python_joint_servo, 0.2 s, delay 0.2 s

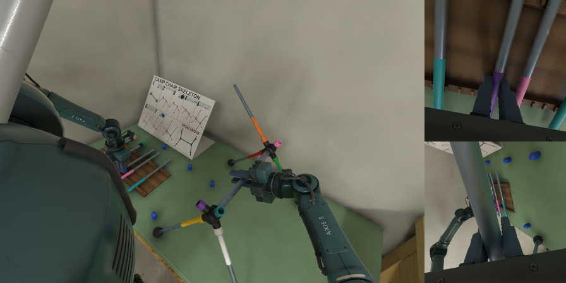R joints 59 24 -71 74 -57 57 14, 486 51 215, -17 88 -44, 8 -43 -90, 18. L joints 6 85 -49 100 -106 48 30, 283 484 24, 0 0 -100, 21 -98 0, 11. Torso joints 443. Base. Camera 121 -186 677, 57 55 -61, 74 -67 8
right.servo_j([1.025, 0.414, -1.245, 1.288, -1.002, 0.995, 0.241])
right.gripper.move(0.018)
left.servo_j([0.099, 1.476, -0.862, 1.740, -1.850, 0.845, 0.532])
left.gripper.move(0.011)
torso.move(0.443)
base.move(0.000, 0.000, 0.000)

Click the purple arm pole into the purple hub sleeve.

right.servo_j([1.014, 0.407, -1.248, 1.272, -1.004, 0.998, 0.224])
right.gripper.move(0.000)
left.servo_j([0.123, 1.609, -0.828, 1.848, -1.695, 0.874, 0.454])
left.gripper.move(0.000)
